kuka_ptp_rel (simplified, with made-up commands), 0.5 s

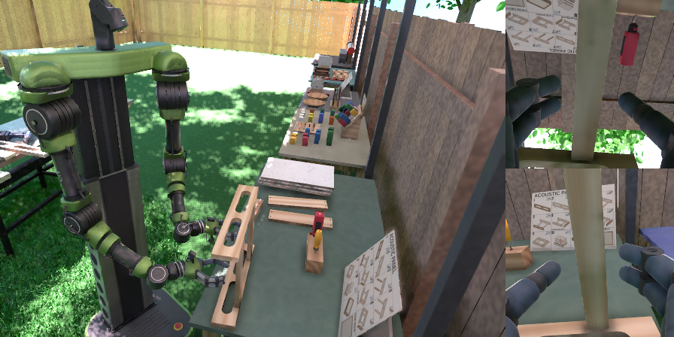R joints -23 -1 68 108 -55 -30, 534 91 951, 83 55 1, 55 -83 0, 55, tips 0 -36 145, 12 35 146, -12 35 146. L joints -30 -22 86 -84 -102 26, 391 307 950, 84 55 0, -55 84 0, 54, tips 0 36 145, 12 -35 146, -12 -35 146. Torso joints 752. Base. Camera 1206 -550 1867, -58 67 -46, 73 68 6

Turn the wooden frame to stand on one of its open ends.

R: PTP_REL {A1 -0.69, A2 3.67, A3 -3.80, A4 -0.09, A5 0.83, A6 0.09}
R: GRIP(55.2)
L: PTP_REL {A1 6.24, A2 1.55, A3 -0.97, A4 -2.83, A5 5.59, A6 -1.03}
L: GRIP(54.8)
